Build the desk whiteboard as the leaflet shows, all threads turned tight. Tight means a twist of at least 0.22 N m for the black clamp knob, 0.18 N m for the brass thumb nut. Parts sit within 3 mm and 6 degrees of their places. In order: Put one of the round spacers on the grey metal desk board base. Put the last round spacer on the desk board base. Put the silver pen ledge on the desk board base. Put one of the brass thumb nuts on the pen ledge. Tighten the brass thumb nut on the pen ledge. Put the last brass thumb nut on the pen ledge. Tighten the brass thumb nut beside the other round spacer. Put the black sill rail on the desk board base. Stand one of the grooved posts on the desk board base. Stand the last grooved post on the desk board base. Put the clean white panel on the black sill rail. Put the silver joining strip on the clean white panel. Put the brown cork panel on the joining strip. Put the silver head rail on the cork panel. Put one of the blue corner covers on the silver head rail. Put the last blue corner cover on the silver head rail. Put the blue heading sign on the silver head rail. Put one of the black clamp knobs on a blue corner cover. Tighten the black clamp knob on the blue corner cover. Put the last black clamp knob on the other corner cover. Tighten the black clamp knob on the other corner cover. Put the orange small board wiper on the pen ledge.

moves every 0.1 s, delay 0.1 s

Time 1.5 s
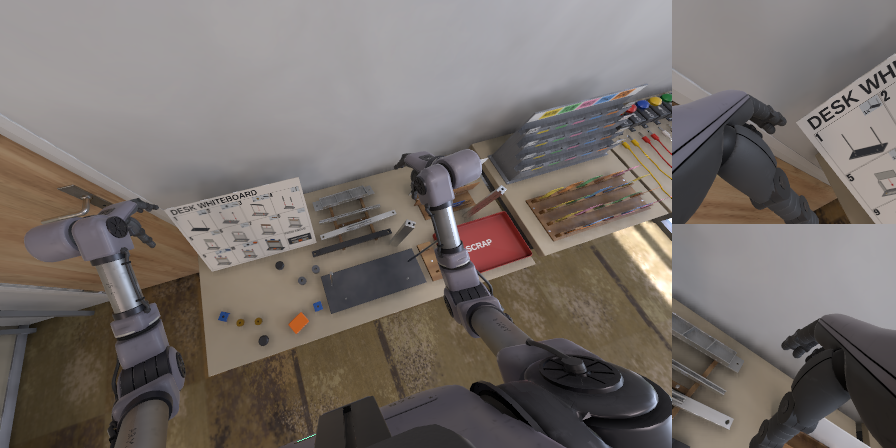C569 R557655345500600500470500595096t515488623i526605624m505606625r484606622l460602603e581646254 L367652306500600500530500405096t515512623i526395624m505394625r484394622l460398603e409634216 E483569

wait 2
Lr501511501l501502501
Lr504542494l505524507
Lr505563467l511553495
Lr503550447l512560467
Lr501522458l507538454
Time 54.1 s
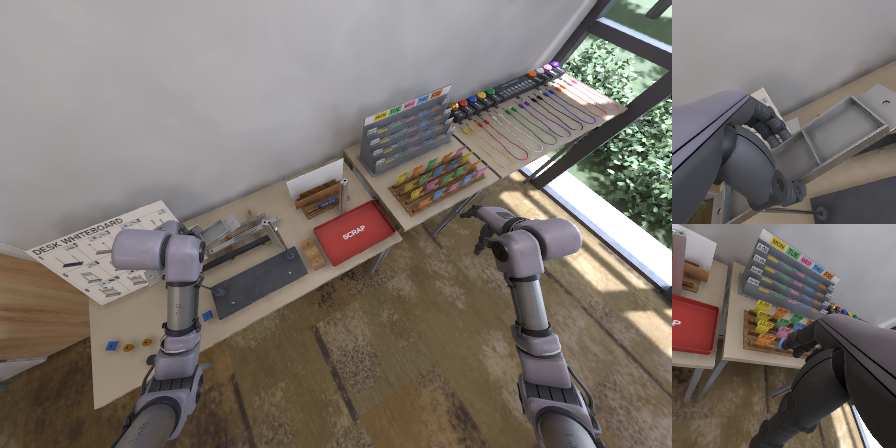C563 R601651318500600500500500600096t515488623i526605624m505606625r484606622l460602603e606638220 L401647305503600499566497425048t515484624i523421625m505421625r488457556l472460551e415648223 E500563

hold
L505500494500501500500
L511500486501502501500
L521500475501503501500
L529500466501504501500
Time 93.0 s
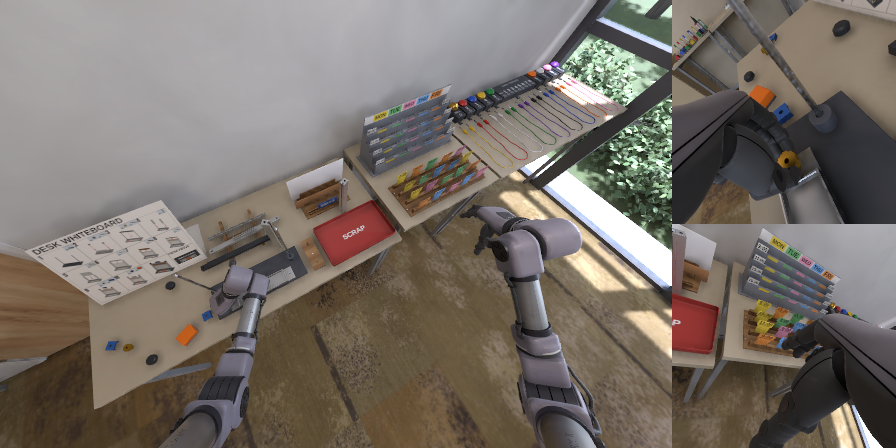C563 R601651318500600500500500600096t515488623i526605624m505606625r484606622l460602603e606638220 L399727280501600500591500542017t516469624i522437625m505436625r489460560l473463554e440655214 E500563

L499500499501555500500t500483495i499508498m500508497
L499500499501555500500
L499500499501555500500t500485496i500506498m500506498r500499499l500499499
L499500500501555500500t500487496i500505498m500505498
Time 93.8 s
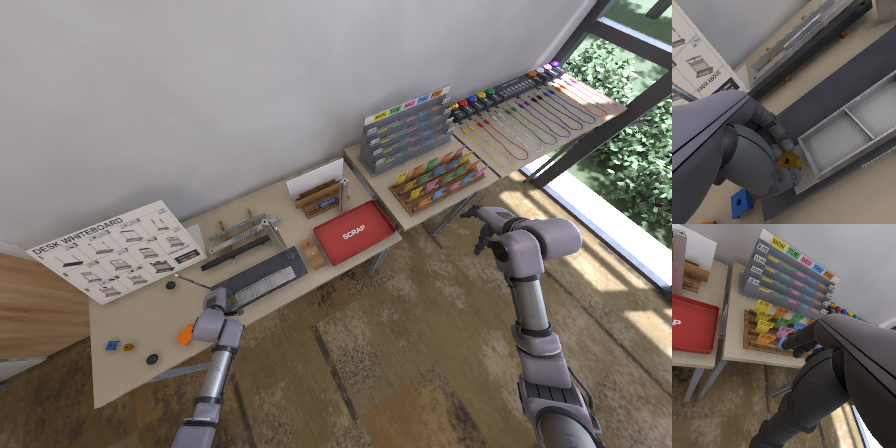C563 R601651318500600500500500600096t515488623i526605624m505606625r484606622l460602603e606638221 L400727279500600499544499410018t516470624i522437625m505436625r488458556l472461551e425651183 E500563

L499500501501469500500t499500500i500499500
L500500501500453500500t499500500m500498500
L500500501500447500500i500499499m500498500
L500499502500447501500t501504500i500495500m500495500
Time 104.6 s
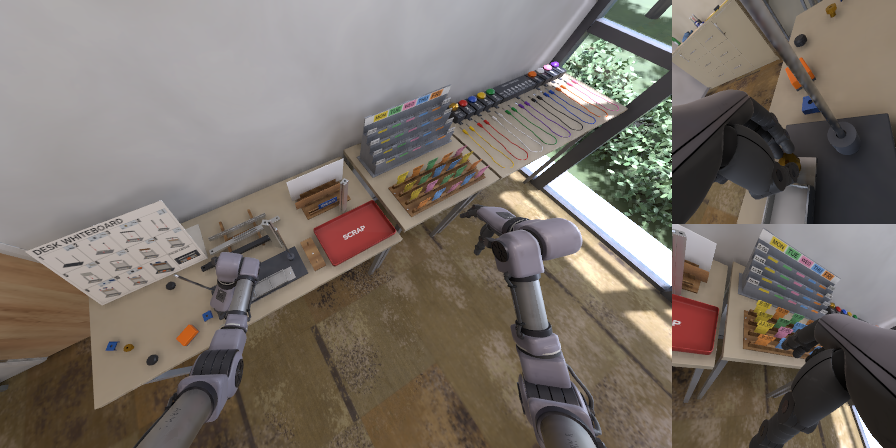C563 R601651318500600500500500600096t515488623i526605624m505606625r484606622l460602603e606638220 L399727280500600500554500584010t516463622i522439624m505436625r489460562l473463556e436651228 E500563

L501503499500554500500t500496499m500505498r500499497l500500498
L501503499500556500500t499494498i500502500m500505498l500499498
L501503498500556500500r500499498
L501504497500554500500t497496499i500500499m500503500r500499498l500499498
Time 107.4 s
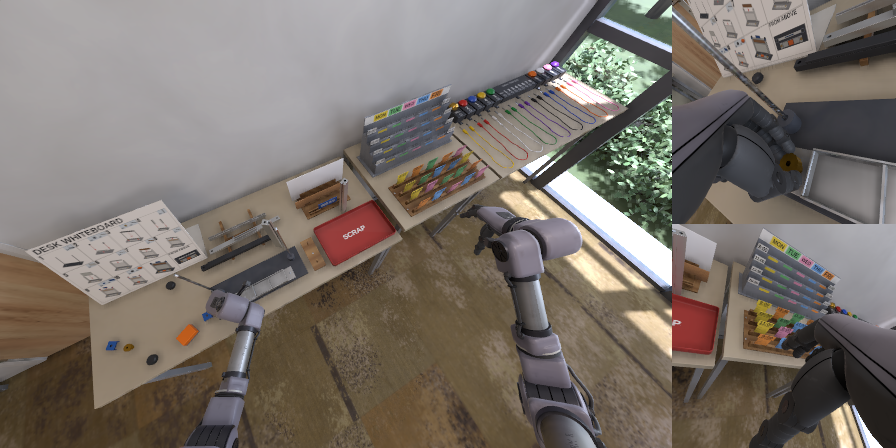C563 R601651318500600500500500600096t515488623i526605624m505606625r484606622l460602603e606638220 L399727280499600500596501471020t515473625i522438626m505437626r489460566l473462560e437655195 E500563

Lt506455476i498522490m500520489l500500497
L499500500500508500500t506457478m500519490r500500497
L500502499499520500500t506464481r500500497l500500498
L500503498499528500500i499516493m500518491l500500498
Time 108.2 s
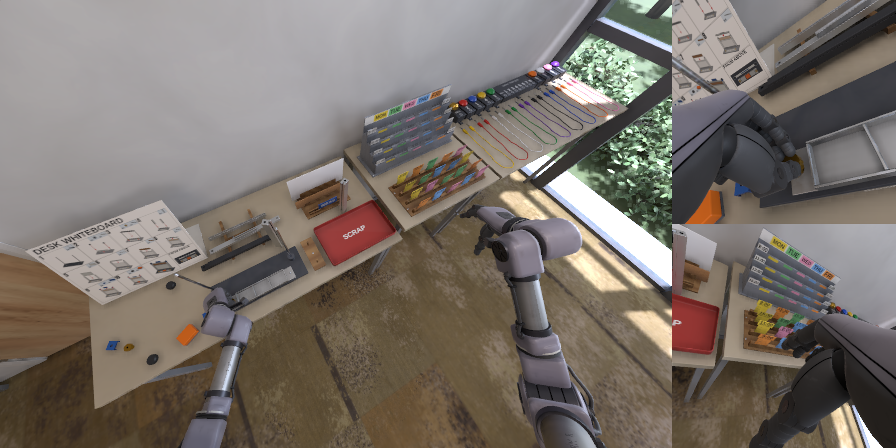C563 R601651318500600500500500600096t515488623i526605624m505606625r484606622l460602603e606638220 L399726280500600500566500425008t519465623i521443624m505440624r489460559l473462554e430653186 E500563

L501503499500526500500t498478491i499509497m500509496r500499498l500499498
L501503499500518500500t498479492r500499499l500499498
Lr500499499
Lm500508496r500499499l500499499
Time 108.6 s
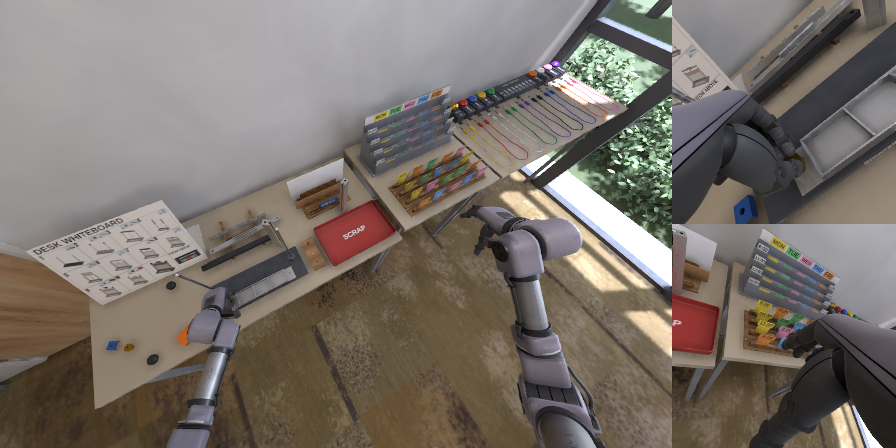C563 R600651318500600500500500600096t515488623i526605624m505606625r484606622l460602603e606638220 L399726280500600500540500409008t522464623i521442624m505441624r488458556l472461552e423650182 E500563

Lt496480492i499509497
Lt498481492
L502504499500500500500t497485494i500506498m500505497r500500501l500500501
L502504499499498500500t495497498i500498499m500498499r500501505l500501504
L502504499499496500500t494509501i501490501m500491501r500503507l501502506
L502504499500496500500t494512501i501489501m500490501r500501506l500501505
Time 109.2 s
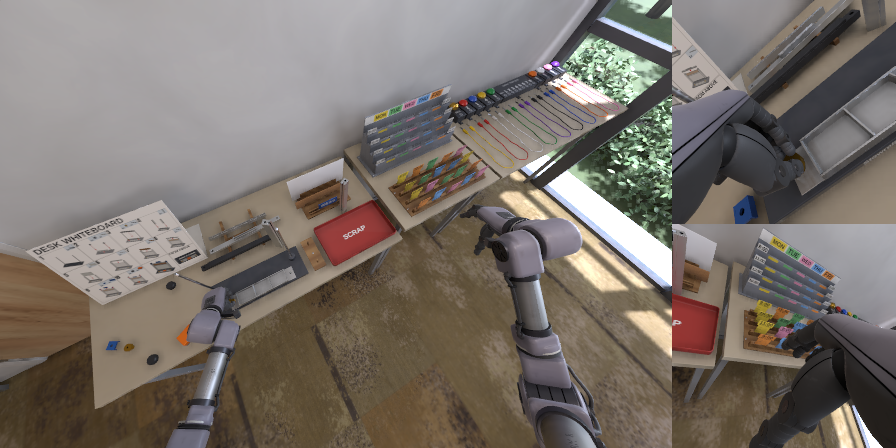C563 R601651318500600500500500600096t515488623i526605624m505606625r484606622l460602603e606638220 L399726280500600500543500410010t521464623i522441624m505439624r488458559l472461553e424651183 E500563

L500503498500497500500t494514501i501489501m500492501r500501506l500501504
Lt495515502i500496500m500497500l500501503
Lt497510501
Lt500501500
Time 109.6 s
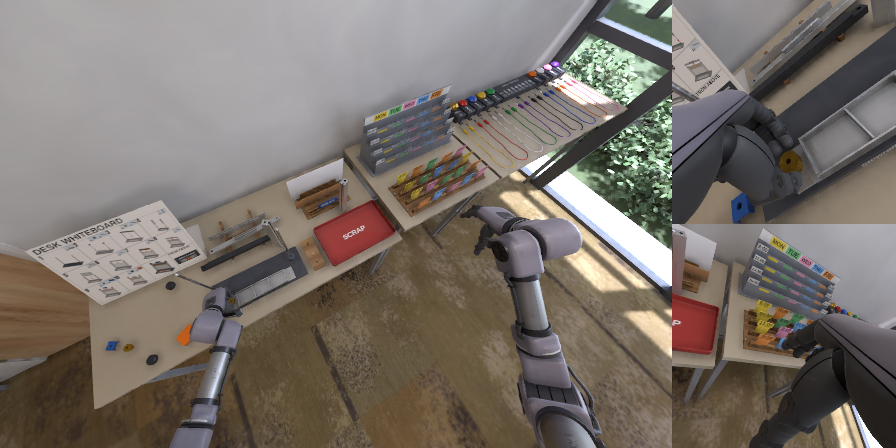C563 R601651318500600500500500600096t515488623i526605624m505606625r484606622l460602603e606638221 L399727280500600500546500411032t514477624i523429625m505430625r489460565l473462558e425651183 E500563

L500500501t501496500i500499500
L500500501500484500500t502497500
L500500501500463500500t502491499i500503500m500503499r500500499l500500499
L501500502500450500500t501498500i500501500m500502500r500500501l500500501
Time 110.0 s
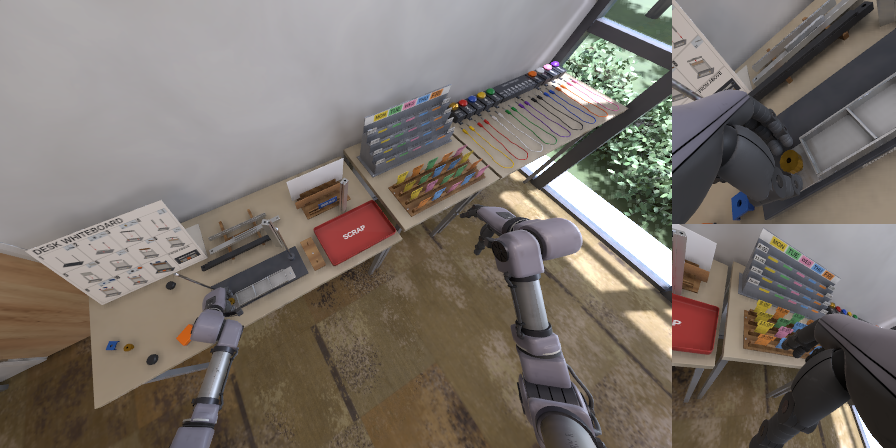C563 R600651318500600500500500600096t515488623i526605624m505606625r484606622l460602603e606638221 L399727280500600500554500416033t514477624i523429625m505430625r489460566l473463559e426651184 E500563

L499500503500448501500t500497500r500500501l500500501
L499499502500462501500t501489498i500505499m500505499r500500498l500500499
L500499501500484501500t500501500i500501500m500500501r500500499l500500499
Lm500499501
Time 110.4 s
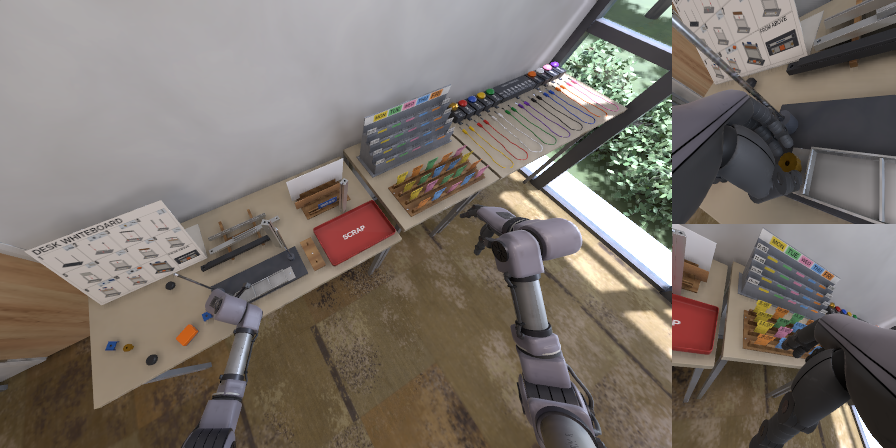C563 R601651318500600500500500600096t515488623i526605624m505606625r484606622l460602603e606638220 L399727281500600501595500470022t516470624i522433625m505434624r489460565l473463559e437655195 E500563

Lm500499501r500500501l500500501
Li500503501m500504500
Li499507500m500506499
Li499510500m500506500
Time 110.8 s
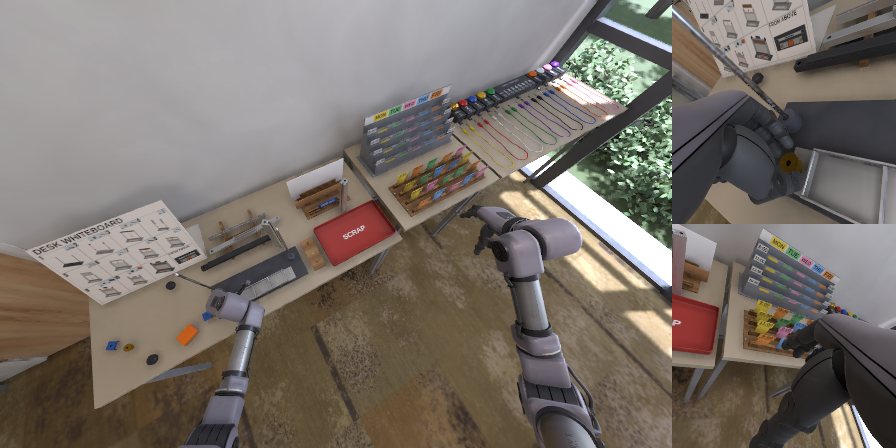C563 R601651318500600500500500600096t515488623i526605624m505606625r484606622l460602603e606638220 L399727280499600500596501471026t515474624i522432625m505434626r489460566l473463559e437655196 E500563

Li499506500m500505500
Lt500498500i500501500m500501500
Lt501484496i500507497m500506496r500500499l500500499
Lt503468488i499515493m500514492r500500497l500500497
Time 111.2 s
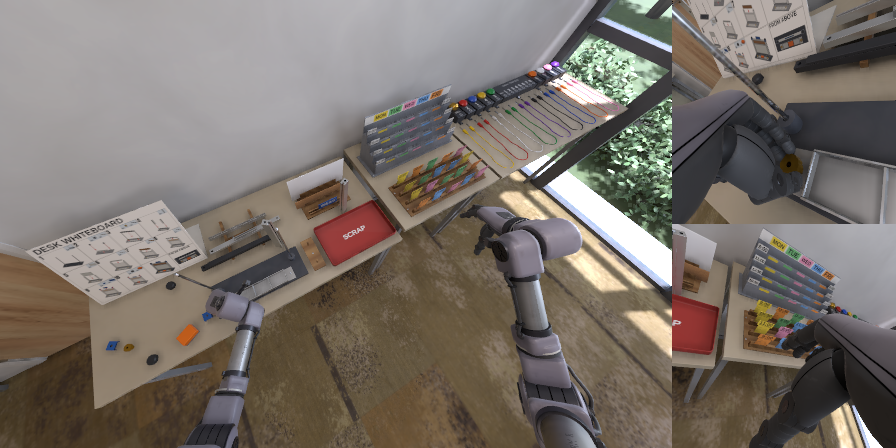C563 R601651318500600500500500600096t515488623i526605624m505606625r484606622l460602603e606638220 L399727280499600500596501471021t515475624i522439626m505438626r489460566l473463560e437655196 E500563

Lt505459480i498522490m500520489
L500501499499508500500t504465483i499518492r500500497l500500497
L500502499499520500500t504467483m500517491r500500497l500500498
L500502499500528500500m500518491l500500498
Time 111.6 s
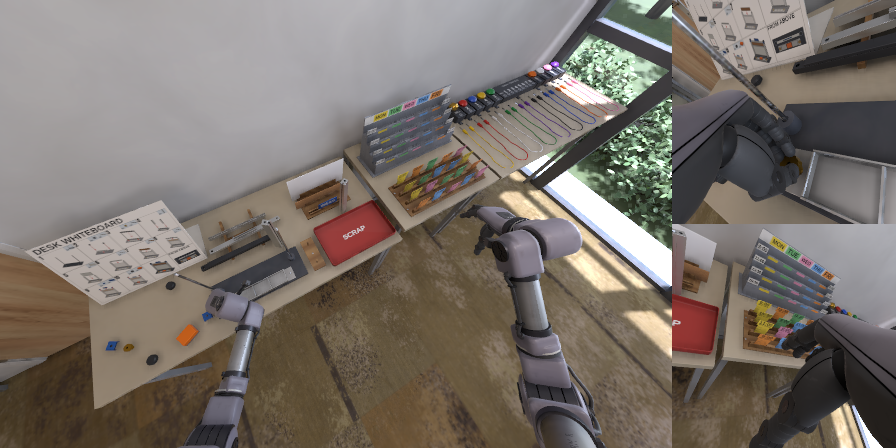C563 R601651318500600500500500600096t515488623i526605624m505606625r484606622l460602603e606638220 L399726281499600500594501467009t516466622i521443624m505440624r489460563l473463557e437655195 E500563

L501502499500531500500t502467483m500517491r500500497l500500498
L501502499500532500500t501469484i499514493m500516491l500499498
L501503500500533500500t499471486i499513494m500514492r500499497l500499498
L502503500500531500500t497474488i499512495m500512493l500499498
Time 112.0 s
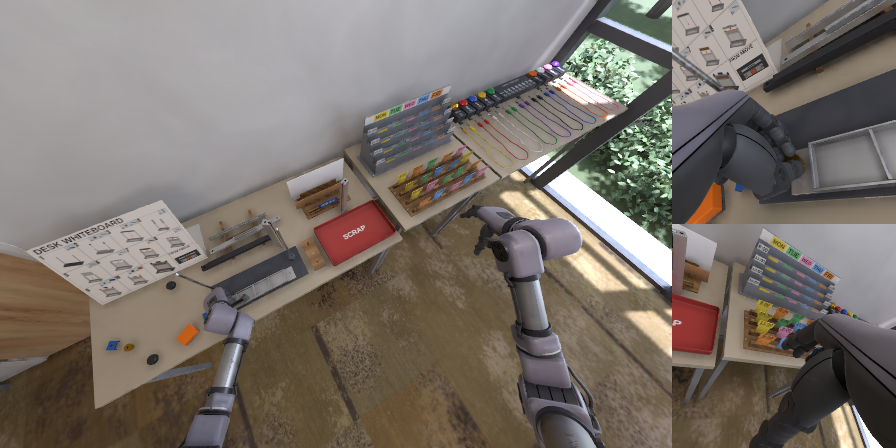C563 R600651318500600500500500600096t515488623i526605624m505606625r484606622l460602603e606638221 L399726280500600500567500426008t523466622i521443623m505442624r489460559l473462554e428652185 E500563

L502502500500527500500t495475489i499511496m500511494r500499498l500499498
L503502500500518500500t494476489m500510494r500499499
Lt493477490r500499499l500499499
Li499510497m500509495r500499499l500499499
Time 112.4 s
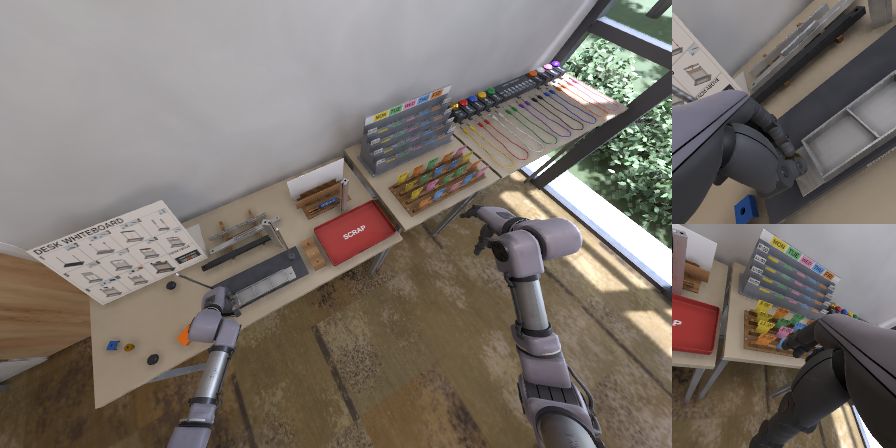C563 R600651318500600500500500600096t515488623i526605624m505606625r484606622l460602603e606638220 L398726280499600500542500409007t527465622i521443623m505443624r488458557l472461552e424651183 E500563

L503503500r500499499
Lt492478491
L504503500t492483494i500506497m500505496r500500501l500500501
L505503500499498499500t490495499i500497500m500497499r500501505l500501504
L505504500499497499500t488508501i501489501m500489501r500503507l501503506
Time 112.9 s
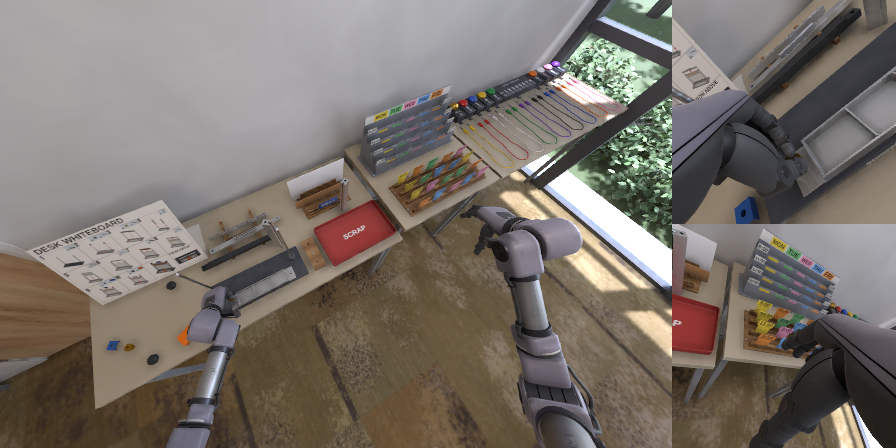C563 R600651318500600500500500600096t515488623i526605624m505606625r484606622l460602603e606638220 L398726280499600500541501409007t527465622i521443623m505443624r488457556l472460551e423650183 E500563

L504503500500497500500t489512502i501487502m500488502r500501506l500501505
L504503501500498500500t491514502i501486503m500488502r500501505l500501505
L500503499500499500500t494512502i500494501m500495501r500500504
Lt498503500i500499500m500499500
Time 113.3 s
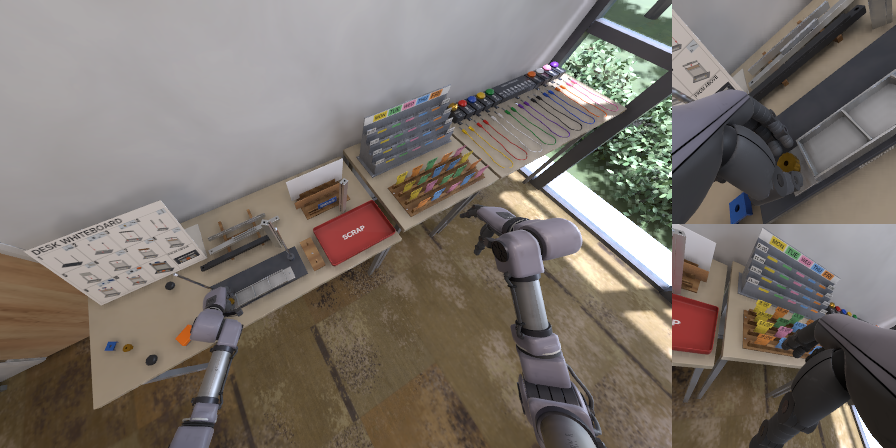C563 R601651318500600500500500600096t515488623i526605624m505606625r484606622l460602603e606638220 L400727280500600500546500411032t515477624i523429625m505430625r489460564l473462558e425651183 E500563

Lt500499500i500502500
L501500500500499500500t502496500i500501500
L500500500500484500500t501498500
L499500500500463500500t501492498i500503499m500504499r500500499l500500499
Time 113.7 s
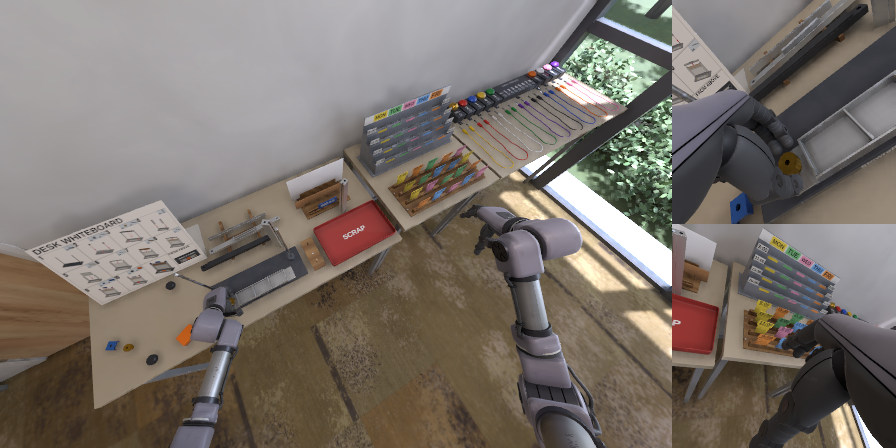C563 R601651318500600500500500600096t515488623i526605624m505606625r484606622l460602603e606638221 L399727280500600500549500413032t515476624i523430625m505430625r489460566l473462559e425651183 E500563

L500500501500450500500t500499500i500502500m500502500r500501500l500500501
L500500501500448500500t501495500i500502500m500502500l500500499
L499499501500463501500t501491498i500504499m500503499r500500497l500500498
L500499501500484501500t500502500i500499500m500499500r500499500l500500501
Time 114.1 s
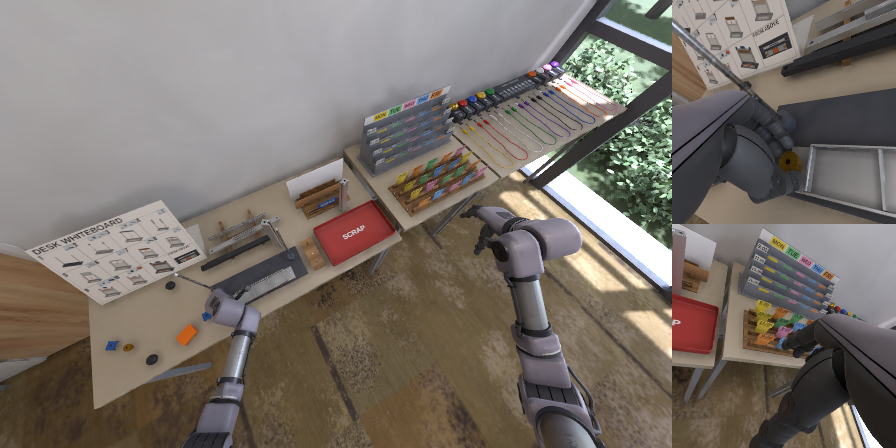C563 R601651318500600500500500600096t515488623i526605624m505606625r484606622l460602603e606638220 L399727280501600501593500464025t515472624i522432625m505432625r489460566l473462559e435655192 E500563

Li500499501r500500501l500500501
Lt500504501i500498501m500499501r500500502
Li500503500m500504500
Li499506500m500508500
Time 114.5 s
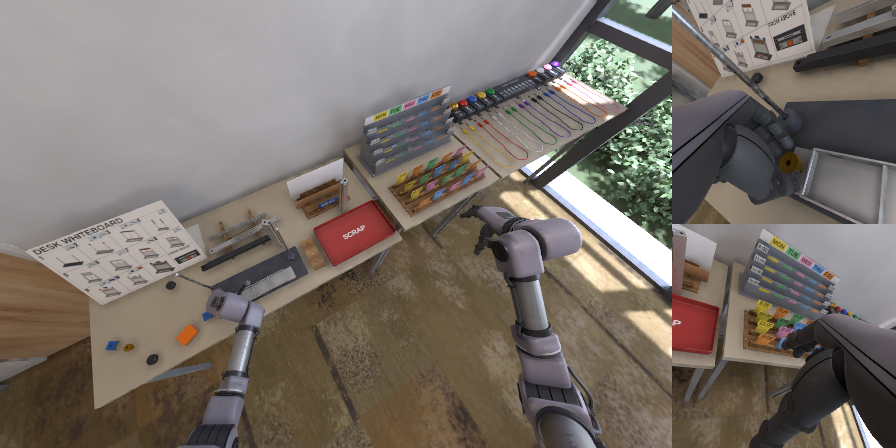C563 R601651318500600500500500600096t515488623i526605624m505606625r484606622l460602603e606638220 L399727280500600500596500471028t515475624i522432626m505432625r489460566l473462559e437655196 E500563

Lm500505500
Li500505500m500502500
Lt500497499i500501499
Lt501485496i499507497m500507497r500500498l500500499
Lt503470490i499514495m500514494r500500497l500500497
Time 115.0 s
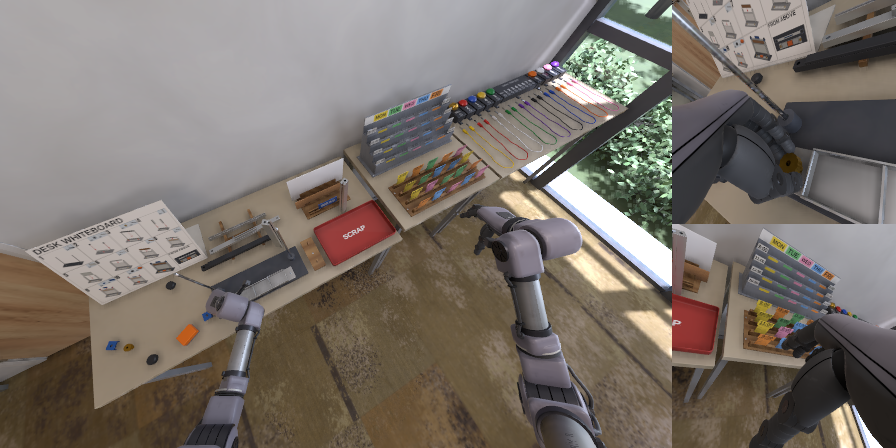C563 R601651318500600500500500600096t515488623i526605624m505606625r484606622l460602603e606638220 L399727280500600500596500471022t515474624i522438626m505437625r489460566l473462559e437655196 E500563

Lt505459480i498521491m500521489r500500497
L500500500500508500500i498521491r500500497l500500498
L501503499499519500500t505467482i499515493m500518490r500500497l500500498
L501503499499528500500t504466482i499516493r500500497l500500498
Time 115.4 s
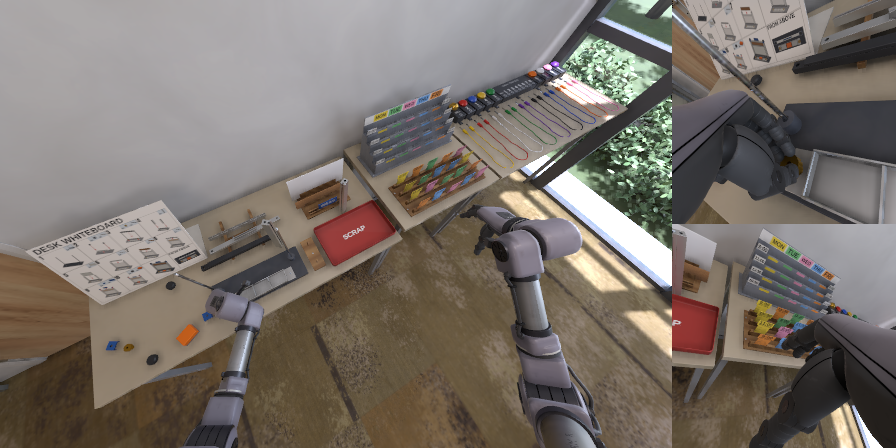C563 R601651318500600500500500600096t515488623i526605624m505606625r484606622l460602603e606638220 L399726281500600501594500467009t516466623i521443624m505440625r489460563l473462556e437655195 E500563

L501503499500531500500r500500497l500500498
L501503499500533500500t501469484i499514494m500516492r500499497l500499498
L502503500500534500500t499472486i499513495m500514493r500499497l500499498
L502503500500531500500t498474488i499512496m500512494l500499498
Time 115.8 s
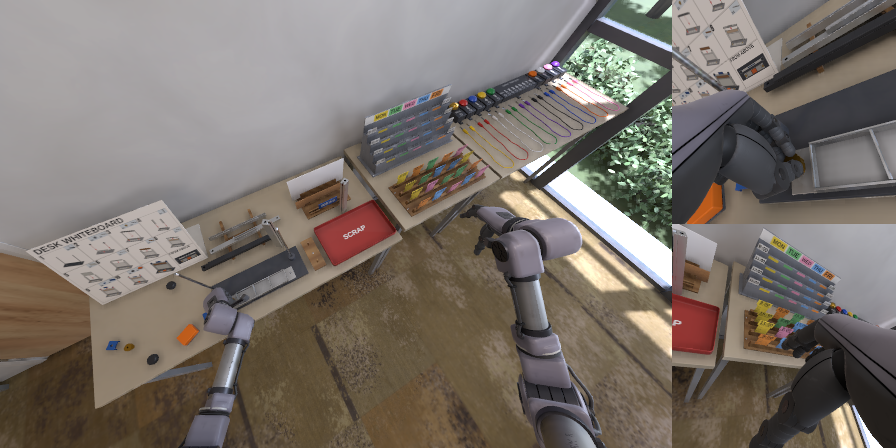C563 R600651318500600500500500600096t515488623i526605624m505606625r484606622l460602603e606638220 L399726280500600500572500430008t522466623i521443624m505442624r489460559l473462554e431653187 E500563

L503503500500526500500t496476489i499510496m500510494r500499498l500499498
L503503500500518500500t494477490m500508495
Lt493479491i499508497r500498499l500499499
Lm500507496l500499499
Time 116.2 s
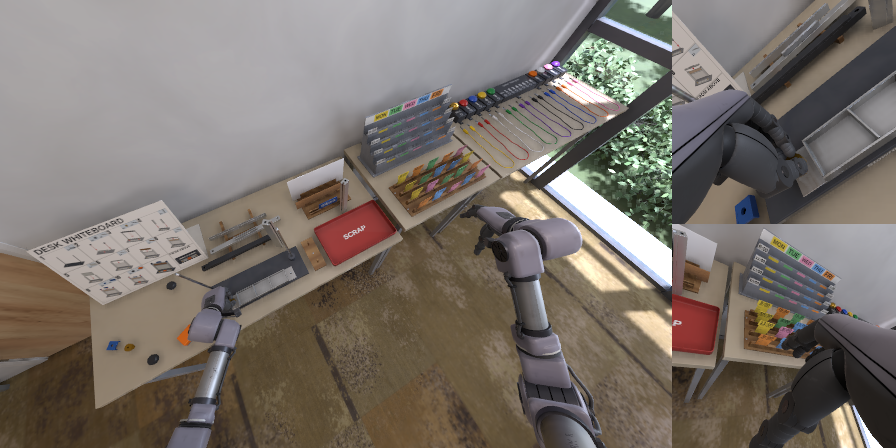C563 R600651318500600500500500600096t515488623i526605624m505606625r484606622l460602603e606638220 L398726280499600501541501409007t527466623i521444623m505444623r488458556l472461552e424650183 E500563

hold
Lt492480493
L504504500499500499500t492483494i500505498m500504497r500501501l500500501
L505504500499498499500t490496499i500497501m500496500r500502505l500501504
L505504500500497499500t489508501i501489502m500489501r500502507l500502505
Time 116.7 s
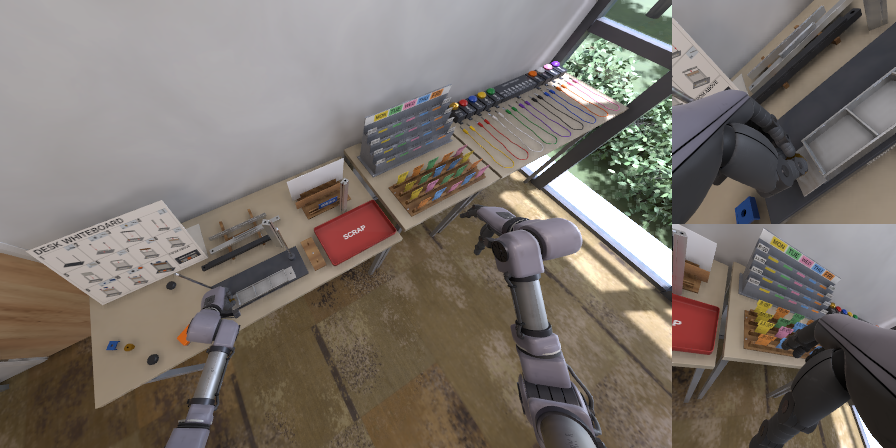C563 R600651318500600500500500600096t515488623i526605624m505606625r484606622l460602603e606638220 L398726280499600500541501409007t527465623i521443623m505444624r488457556l472460551e423650183 E500563

L505504500500497500500t489511502i501487502m500487502r500500507l500501505
L504504500500498500500t492513502i501486502m500489502r500501506l500501505
L500504498499499500500t495513502i500495501m500496501l500501504
Li500499500
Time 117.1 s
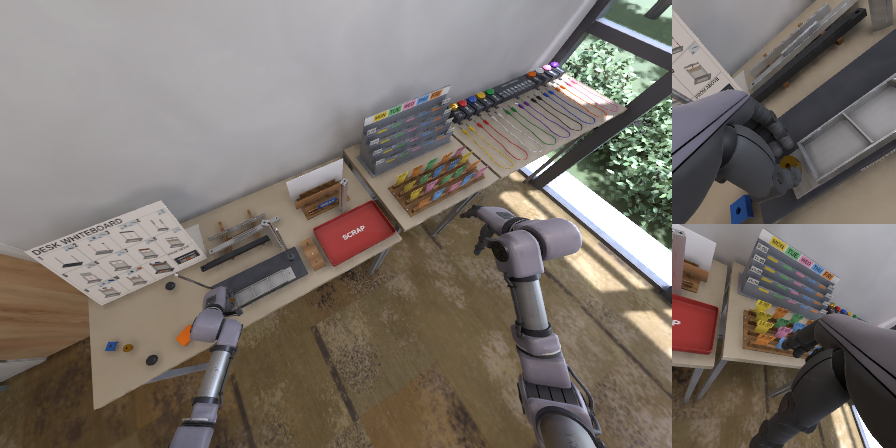C563 R601651318500600500500500600096t515488623i526605624m505606625r484606622l460602603e606638220 L400727281500600501546500411028t516473624i522431625m505431625r489459564l473462557e425651183 E500563

Lt501500500i500501500
L500499501t502497500
L500494499
L499488498500499500500t501499500m500499500
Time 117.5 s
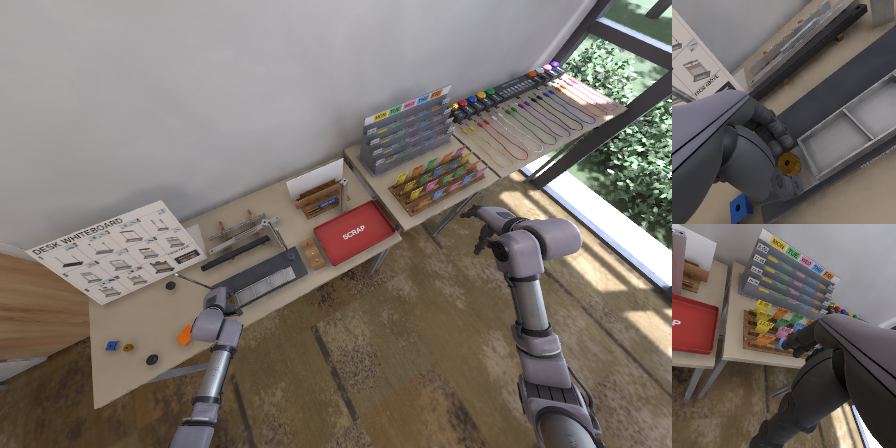C563 R601651318500600500500500600096t515488623i526605624m505606625r484606622l460602603e606638220 L400727280500600500546500411033t514478625i523430625m505430625r489460566l473462560e425651183 E500563

L496484490500496500500t500504500i500496500m500496500
L493484480500492500500
L490488469500488500500m500497500
L486492461500484500500
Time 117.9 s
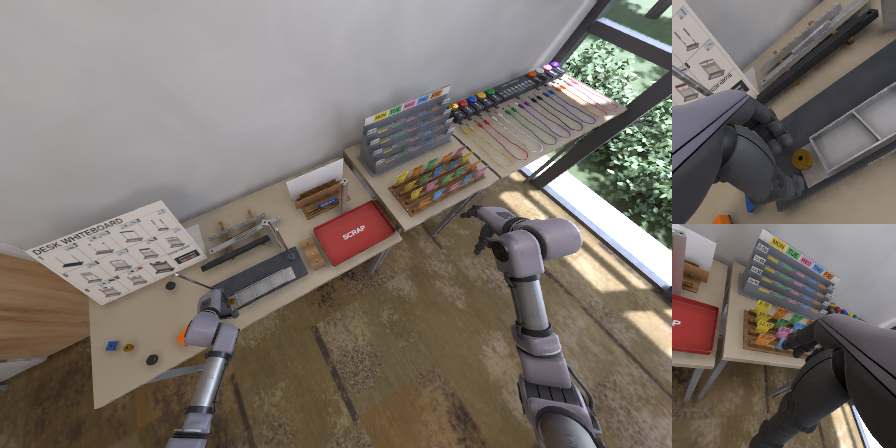C563 R601651318500600500500500600096t515488623i526605624m505606625r484606622l460602603e606638220 L398721276500600500551500414038t515480625i523427626m505427626r489460566l473462560e422649177 E500563

L484494457500482500500
L484494457500482500500
L485493458500483500500
L484493459500483500500
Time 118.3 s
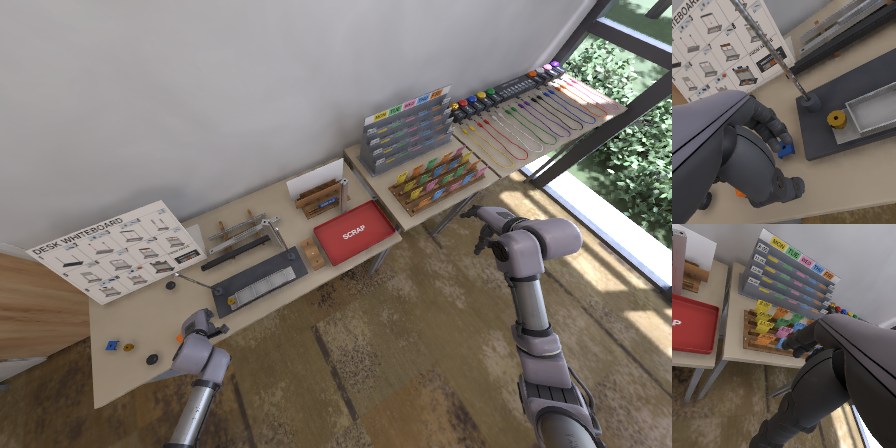C563 R601651318500600500500500600096t515488623i526605624m505606625r484606622l460602603e606638220 L391717258500600500572500430040t515481625i523426626m505426626r489460566l473462560e417641164 E500563

L482494462500482500500
L479494466500482500500
L476494471500482500500
L473494474499482500500
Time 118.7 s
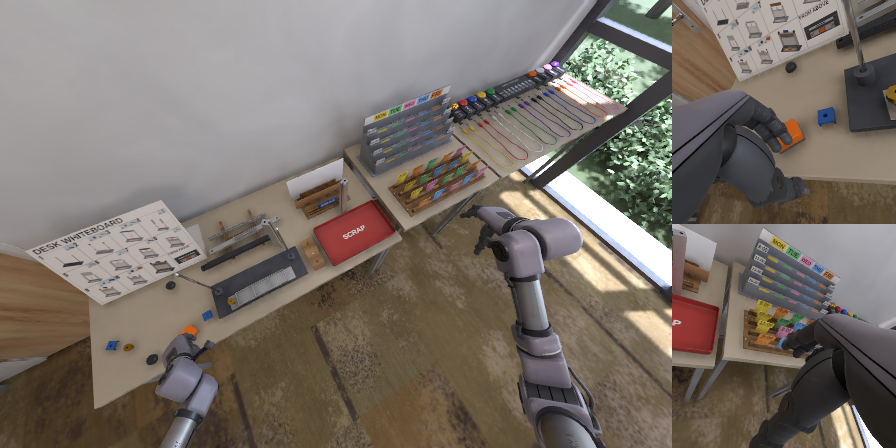C563 R601651318500600500500500600096t515488623i526605624m505606625r484606622l460602603e606638220 L384714241500600501588500452040t515481625i523426626m505426626r489460566l473462560e410631154 E500563

L470494479499482501500
L466493484500482501500
L463493490500483500500
L459493495499482500500
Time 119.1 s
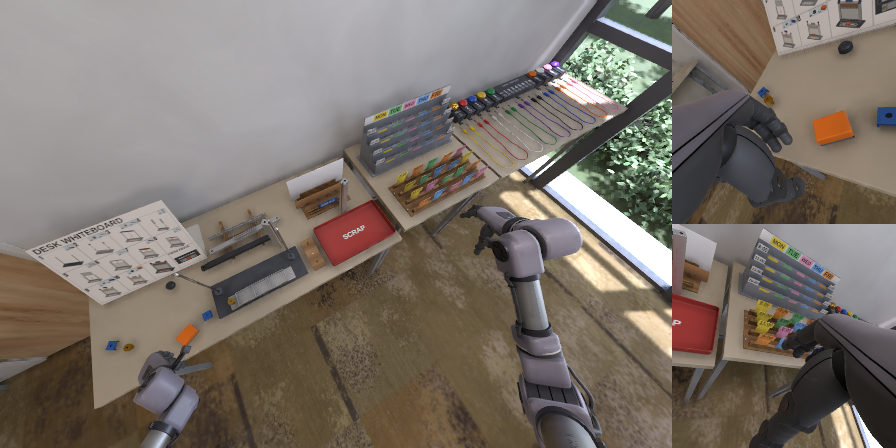C563 R601651318500600500500500600096t515488623i526605624m505606625r484606622l460602603e606638220 L370712231500600501597500477040t515481625i523426626m505426626r489460566l473462560e398622154 E500563

L456493502499482500500
L453494507500483500500
L451493510500483500500
L451493511499483501500
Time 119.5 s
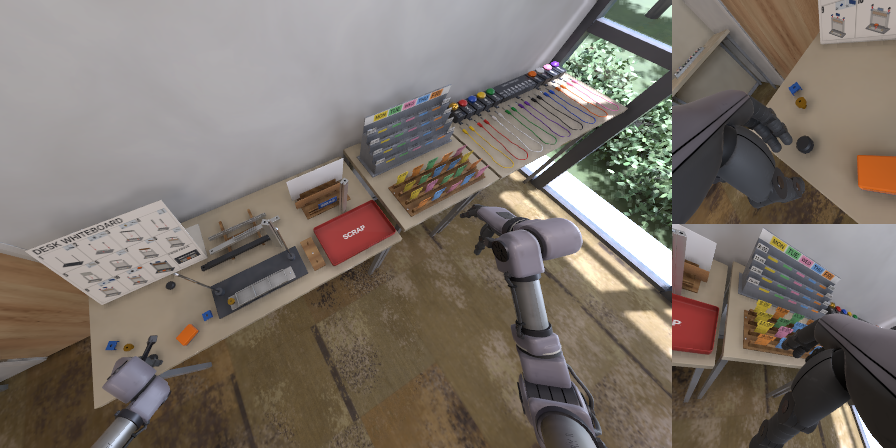C563 R601651318500600500500500600096t515488623i526605624m505606625r484606622l460602603e606638220 L348708232500600501600500507040t515481625i523426626m505426626r489460566l473462560e379612167 E500563

L450493513499483501500
L451494513500484500500
L451493512500484500500
L453493511500484501500
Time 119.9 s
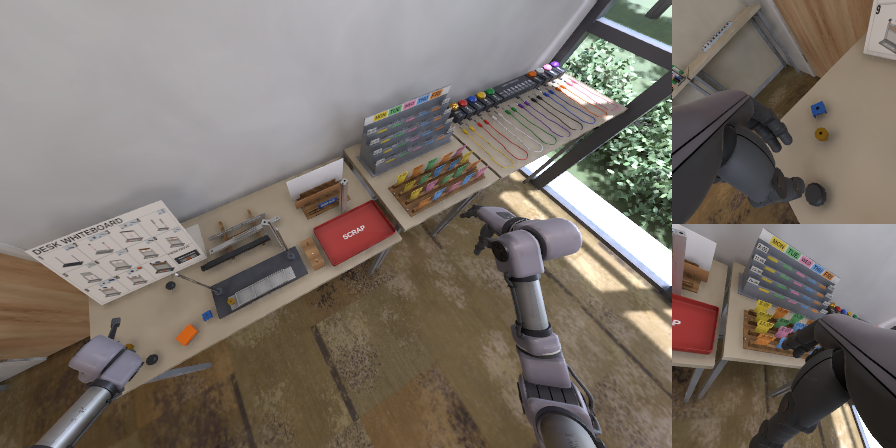C563 R601651318500600500500500600096t515488623i526605624m505606625r484606622l460602603e606638220 L329706236500600500595499530040t515481625i523426626m505426626r489460566l473462560e375613178 E500563

L464495509499487501500
L477498506499492500500
L489500502500496500500
L496500500
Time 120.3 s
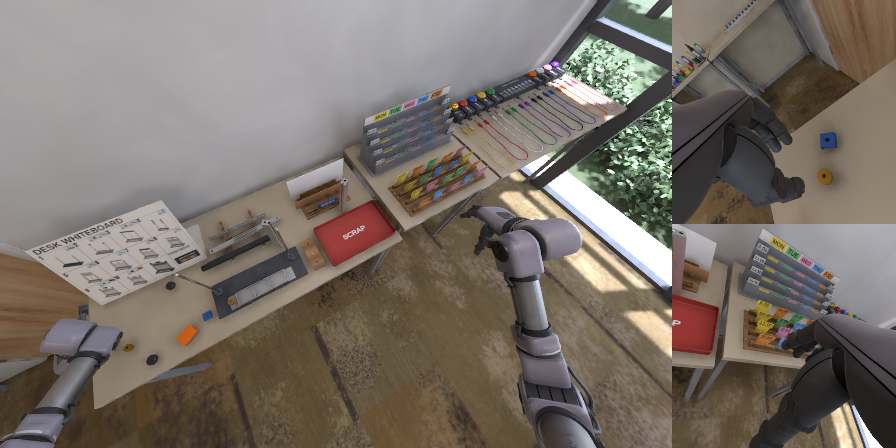C563 R601651318500600500500500600096t515488623i526605624m505606625r484606622l460602603e606638220 L312703240501600500587499549040t515481625i523426626m505426626r489460566l473462560e376619190 E500563

hold
hold
hold
R500503500e500503500 L500504500e501505500
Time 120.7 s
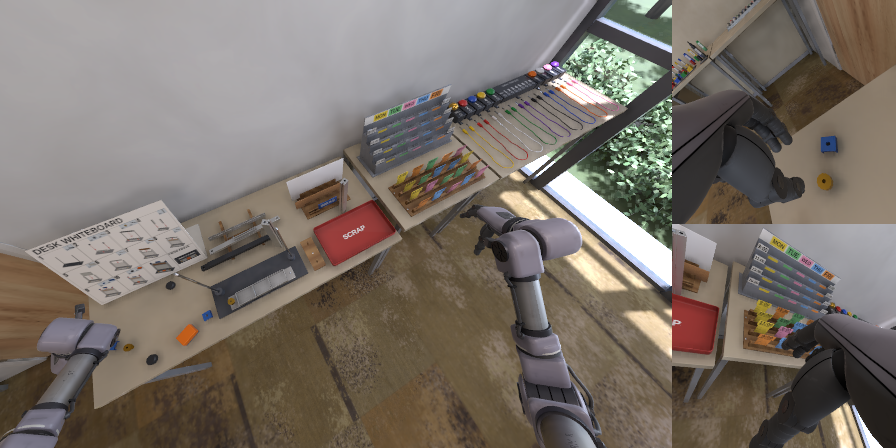C563 R601651318500600500500500600096t515488623i526605624m505606625r484606622l460602603e606638220 L311703240500600500587500549040t515481625i523426626m505426626r489460566l473462560e376619190 E500563

R500510500e500510500 L500511500e501512500
R500519500e500518500 L501519500e501519500
R500524500e499522499 L500524500e502524501
R500525500e498523499 L500525500e504526502
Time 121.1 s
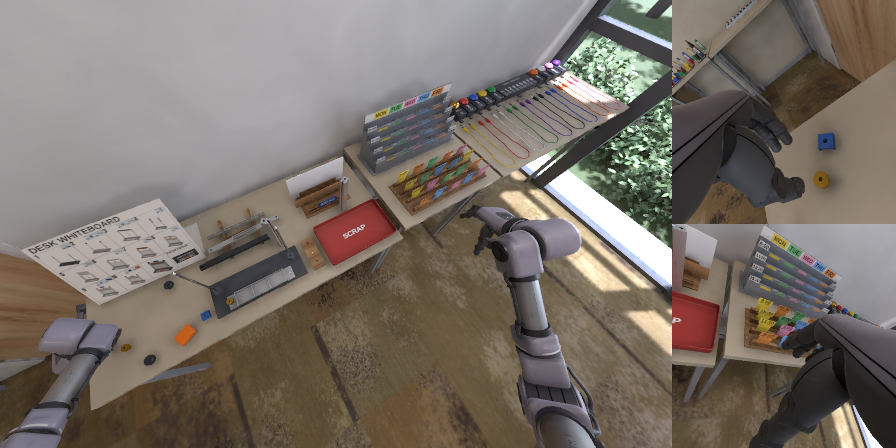C563 R601652318500600500500500600096t515488623i526605624m505606625r484606622l460602603e606638220 L312704240500600500587500549040t515481625i523426626m505426626r489460566l473462560e376620191 E500563

R500522500e499521499 L500521500e502522501
R500520500e500520500 L500519500e500520500
R500515500e502518501 L500514500e496515498
R500506500e503511502 L500506500e495506497
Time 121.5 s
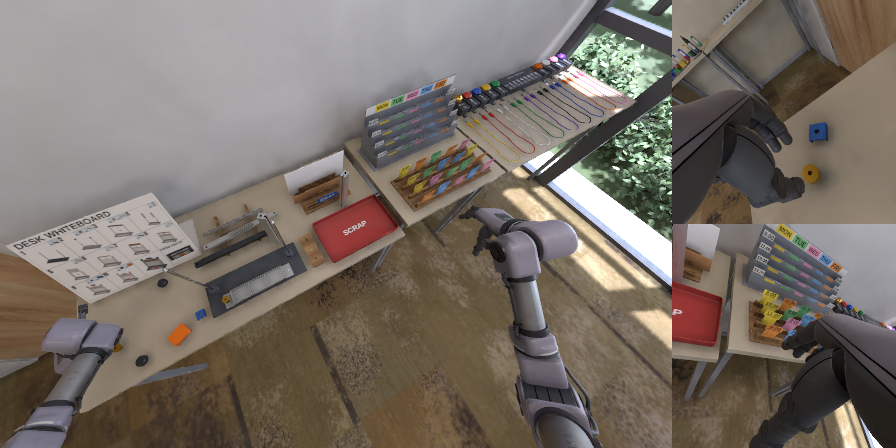C563 R601653318500600500500500600096t515488623i526605624m505606625r484606622l460602603e605639220 L311705240500600500587500549040t515481625i523426626m505426626r489460566l473462560e377621191 E500563

hold
hold
L500501500500500500500
hold
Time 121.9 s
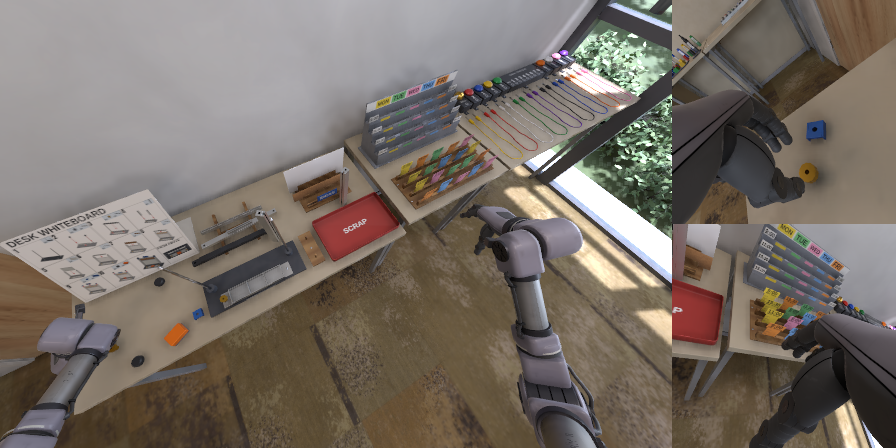C563 R601651318500600500500500600096t515488623i526605624m505606625r484606622l460602603e606638221 L311703240500600500587500549040t515481625i523426626m505426626r489460566l473462560e376619190 E500563

hold
hold
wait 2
L500508500
L500516500
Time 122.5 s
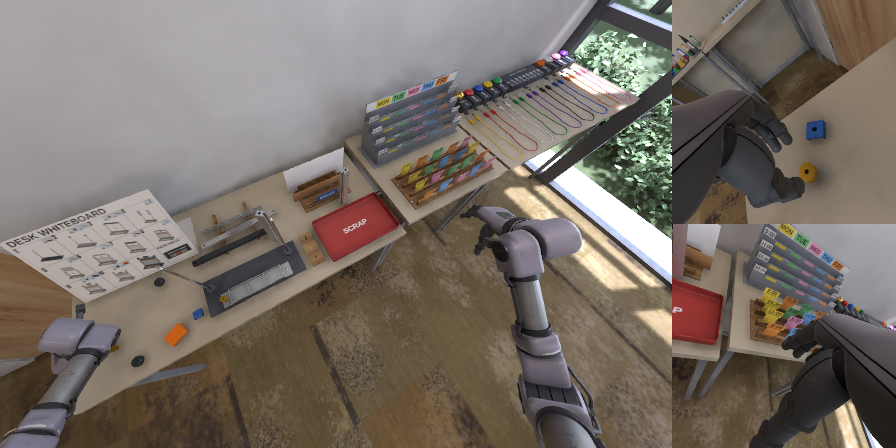C563 R601651318500600500500500600096t515488623i526605624m505606625r484606622l460602603e606638220 L311704240500600500587500549040t515481625i523426626m505426626r489460566l473462560e376619190 E500563

L501523500
L500524500
L500520500
L500514500
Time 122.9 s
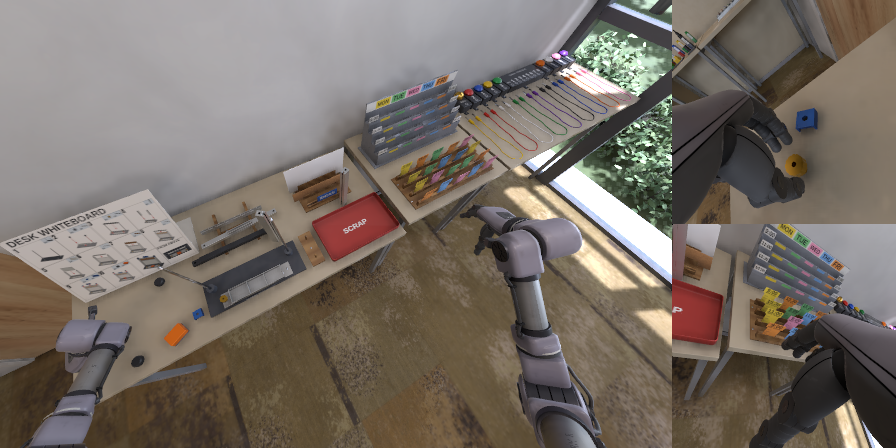C563 R601651318500600500500500600096t515488623i526605624m505606625r484606622l460602603e606638220 L311713240501600500587499549040t515481625i523426626m505426626r489460566l473462560e382628196 E500563

L500507500
hold
hold
Lt500497500i500502500m500502500
Lt500493500i499505500m500506500
